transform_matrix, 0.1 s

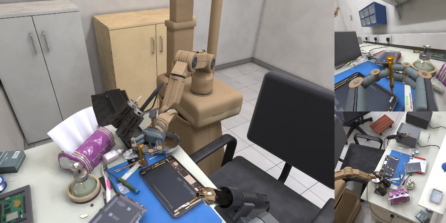R 404 -476 843, 65 -76 1, -76 -65 0, 2, tips 0 -7 107, 10 9 110, -10 9 110. Camera 892 -659 1337, -73 40 -55, 49 87 0
matrix: -0.008 -0.763 0.647 0.404 0.004 -0.647 -0.763 -0.476 1.000 -0.004 0.008 0.843; gripper: 0.002; thumb: 0.000 -0.007 0.107; index: 0.010 0.009 0.110; middle: -0.010 0.009 0.110

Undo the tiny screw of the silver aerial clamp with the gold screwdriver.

matrix: -0.008 -0.765 0.644 0.405 0.007 -0.644 -0.765 -0.476 1.000 -0.002 0.010 0.843; gripper: 0.000; thumb: 0.000 0.008 0.089; index: 0.010 -0.002 0.105; middle: -0.010 -0.004 0.104
